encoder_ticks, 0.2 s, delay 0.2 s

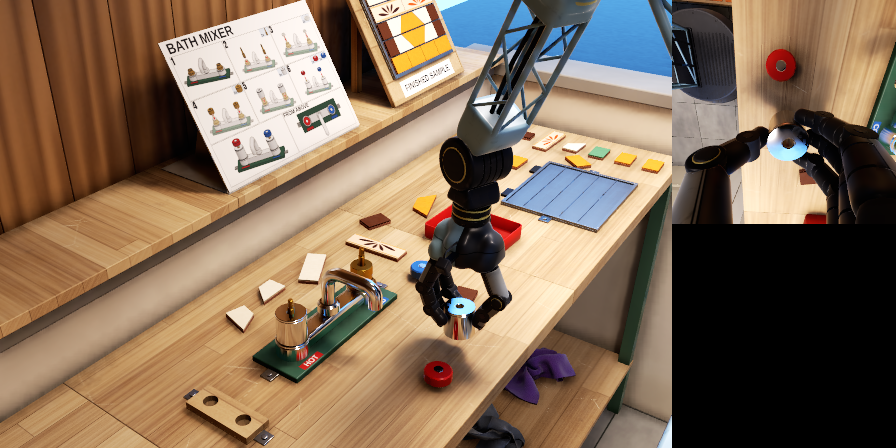R joints 10 27 -7 128 8 25 -24, 538 -139 84, 0 0 -100, 100 0 0, 45, tips 0 -31 175, 30 22 176, 0 37 179, -30 21 176. Torso joints 574. Camera 111 793 820, 52 -70 -49, -81 -59 -2
2164,2355,1967,3508,2140,2333,1778,45,0,-31,175,30,22,176,0,37,179,-30,21,176,574

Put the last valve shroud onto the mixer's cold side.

2236,2335,2061,3432,2043,2423,1435,30,0,-14,171,30,20,176,0,12,173,-30,20,175,574
